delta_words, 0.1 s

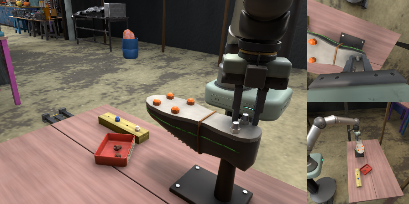R 189 215 427, 0 100 0, 95 0 -30, 27. Base. Camera 430, 1 40 92, 100 -2 0

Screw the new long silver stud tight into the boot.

R ccw 26 B500500500
